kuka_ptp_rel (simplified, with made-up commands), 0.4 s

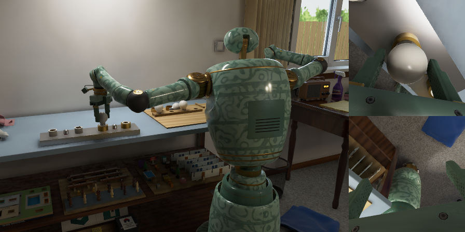R joints 138 72 -105 112 -119 125 16, 459 -369 171, 0 1 -100, -33 -94 -1, 110. L joints 125 116 -91 93 133 -134 -108, 261 672 92, 2 -1 -100, 72 -70 2, 62. Torso joints 184. Base. Camera -1203 734 522, 92 -27 -28, -28 -96 1

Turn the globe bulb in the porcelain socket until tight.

R: GRIP(110.0)
L: PTP_REL {A1 -12.25, A2 0.35, A3 5.49, A4 0.57, A5 -1.57, A6 10.07, A7 44.87}
